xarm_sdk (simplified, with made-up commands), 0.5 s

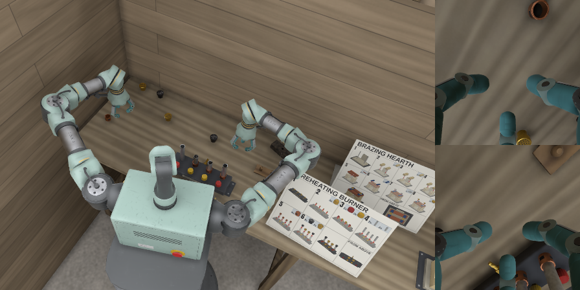R 515 -220 990, -1 0 -100, -100 1 1, 36, tips 0 -26 146, 23 13 146, -23 13 147. L 576 365 990, 9 4 -99, 68 73 9, 44, tips 0 30 147, 26 -15 147, -26 -15 147. Base. Camera -409 -138 2232, 59 2 -81, 17 -98 10
right.set_servo_cartesian([515.3, -219.7, 990.3, 179.7, 0.0, -90.5])
right.set_gripper_position(217)
right.move_thumb(0.0, -26.3, 146.4)
right.move_index(22.5, 12.9, 146.3)
right.move_middle(-22.7, 13.1, 146.6)
left.set_servo_cartesian([576.3, 365.0, 990.3, 174.7, 2.3, 136.6])
left.set_gripper_position(262)
left.move_thumb(0.0, 30.3, 146.6)
left.move_index(25.8, -14.7, 146.7)
left.move_middle(-25.6, -14.6, 147.0)
base.move(0.0, 0.0, 0.0)

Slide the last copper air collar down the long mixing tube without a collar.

right.set_servo_cartesian([515.2, -219.5, 990.4, 179.6, 0.1, -90.5])
right.set_gripper_position(218)
right.move_thumb(0.0, -25.9, 146.3)
right.move_index(22.4, 12.7, 146.3)
right.move_middle(-22.4, 13.0, 146.5)
left.set_servo_cartesian([612.1, 457.8, 924.3, 173.6, 5.2, 153.6])
left.move_thumb(0.0, 30.4, 146.6)
left.move_index(26.0, -14.7, 146.7)
left.move_middle(-25.8, -14.6, 147.0)
